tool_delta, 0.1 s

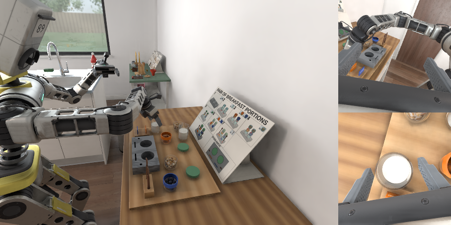R -68 465 826, 35 89 29, 65 0 -76, 78. L -344 232 941, 44 7 -90, -89 -8 -44, 110. Base. Camera 544, 1 44 90, 100 -2 0

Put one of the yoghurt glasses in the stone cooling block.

R500500500500500500464 L500500500
